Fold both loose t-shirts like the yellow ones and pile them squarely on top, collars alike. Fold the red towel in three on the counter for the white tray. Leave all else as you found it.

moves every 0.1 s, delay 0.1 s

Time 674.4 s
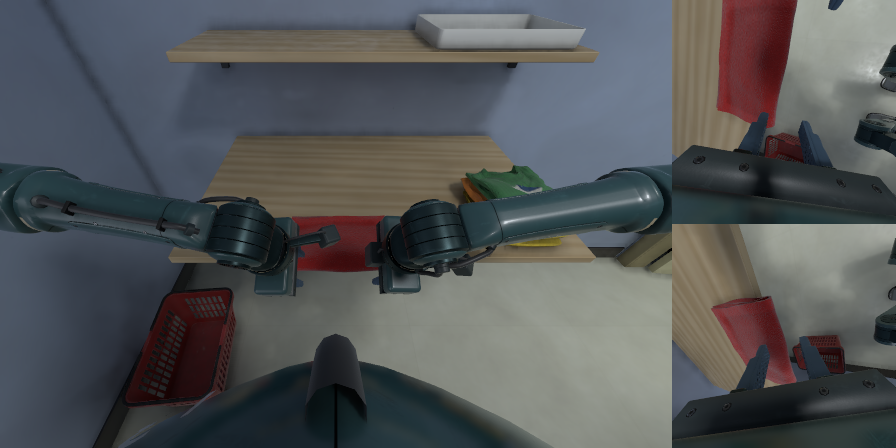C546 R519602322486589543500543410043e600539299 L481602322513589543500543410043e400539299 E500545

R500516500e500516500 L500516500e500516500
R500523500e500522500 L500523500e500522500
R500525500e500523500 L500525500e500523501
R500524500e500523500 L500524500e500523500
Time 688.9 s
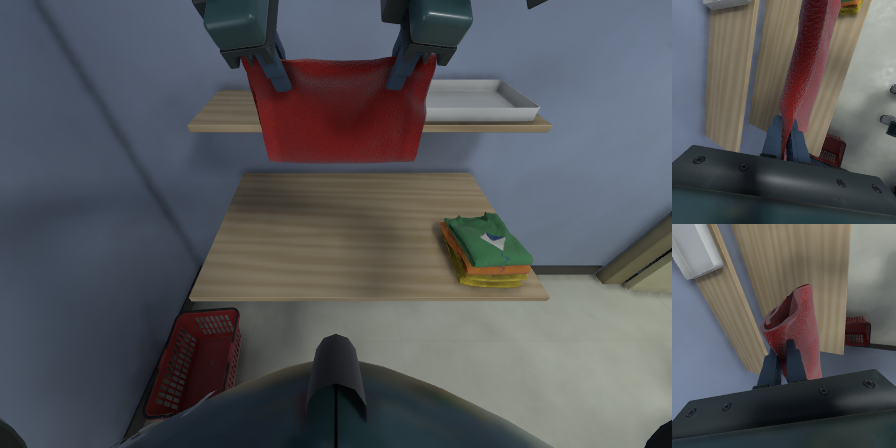C546 R519528347487584552500553415008e593504294 L481528347514584552500553415008e405504292 E500545

B514478500
B516475500
B518472500
B519470500
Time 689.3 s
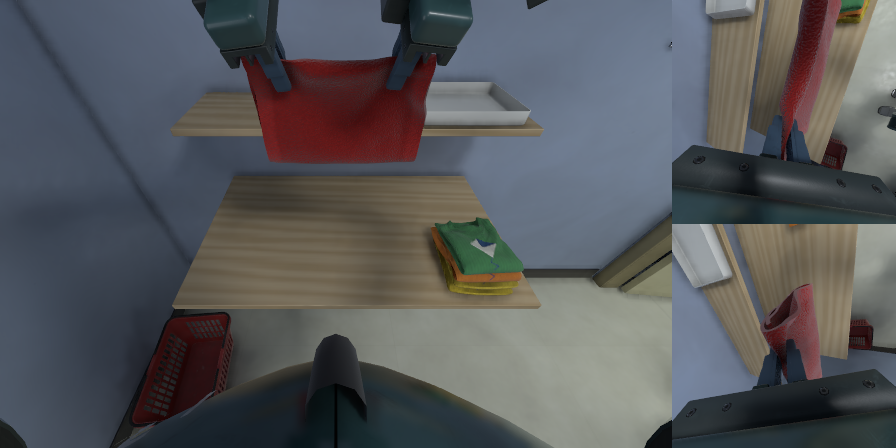C546 R519528347487584552500553415008e592504293 L481528347514584552500553415008e404504292 E500545

B520468500
B521466500
B523464500
B524463499
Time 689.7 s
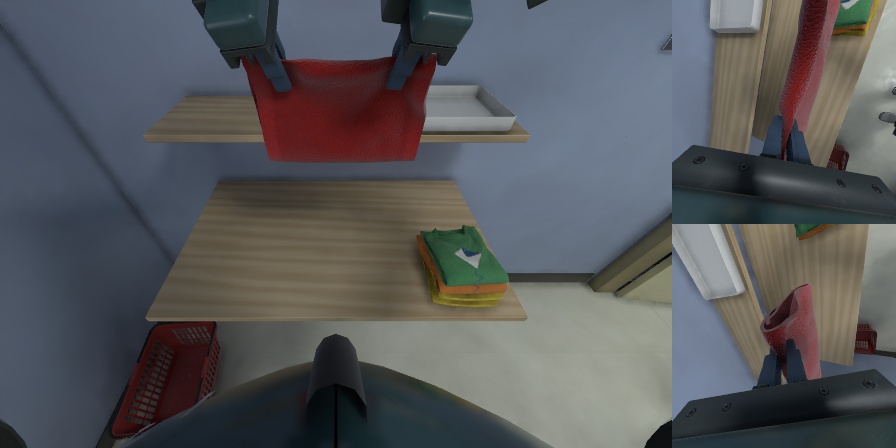C546 R519528347487584552500553415008e592504293 L481528347514584552500553415008e404504292 E500545

B524462499
B524461500
B525460500
B525461500
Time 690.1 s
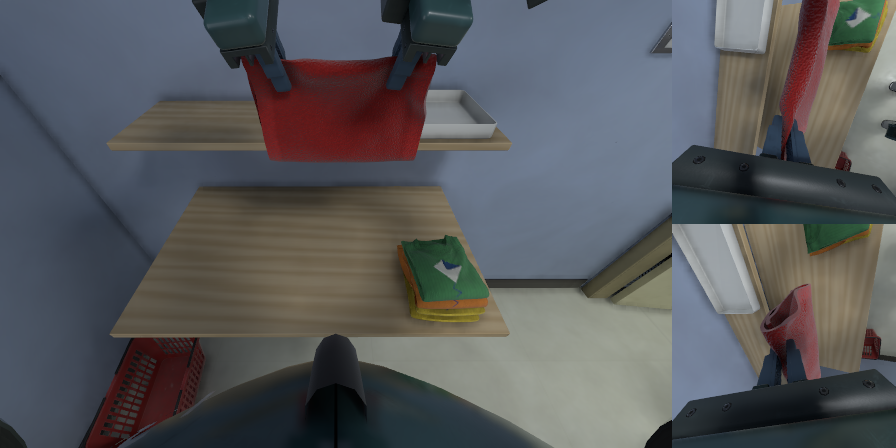C546 R519528347487584552500553415008e592504293 L481528347514584552500553415008e404504292 E500545

B526460500
B525461500
B524461500
B523463500
